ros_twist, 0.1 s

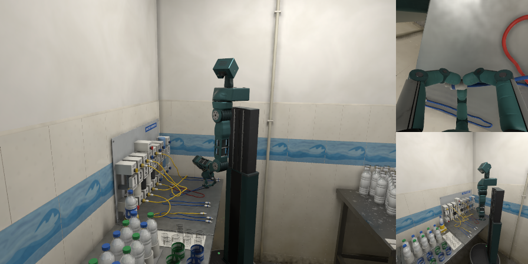R 11 -236 36, -16 -9 -98, 74 -67 -6, 11, tips 0 -12 134, 9 5 133, -16 9 137. Base. Camera 1080 1274 849, -53 -83 -20, -84 54 1

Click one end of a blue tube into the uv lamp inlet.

twist: {linear: {x: -0.005, y: -0.075, z: 0.230}, angular: {x: -0.56, y: 0.47, z: 0.54}}
gripper: {position: 0.000}
thumb: {thumb_x: 0.000, thumb_y: 0.020, thumb_z: -0.020}
index: {index_x: -0.020, index_y: -0.010, index_z: -0.020}
middle: {middle_x: 0.020, middle_y: -0.010, middle_z: -0.020}
cmd_vel: {linear: {x: 0.000, y: 0.000}, angular: {z: 0.00}}
